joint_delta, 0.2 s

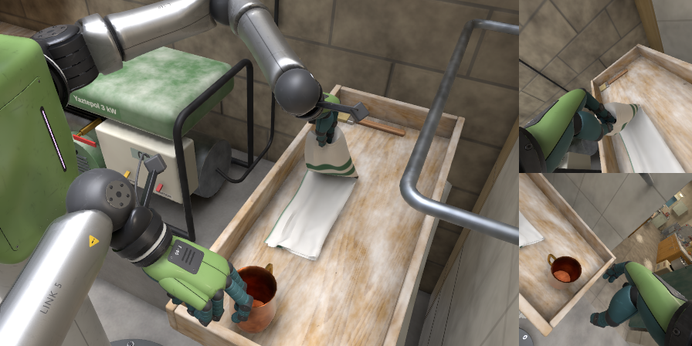R joints 85 42 -77 133 57 -97 83, 440 -101 1083, 0 -1 -100, 100 5 0, 73, tips 15 3 125, 24 91 126, 6 91 126, -10 40 66, -21 39 60. L joints 101 47 -102 105 61 -115 128, 542 330 1077, 5 14 -99, -21 -97 -15, 0, tips 14 -37 125, 24 -48 125, 7 -50 125, -10 -43 56, -22 -42 51. Camera 591 -405 1627, -19 72 -67, 97 26 1

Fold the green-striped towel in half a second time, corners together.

R500500500500500500500499t500500500i500500500m500501500r500500500l501500500 L523440421511556535593500t503481493i497509496m499508495r500500500l501501501
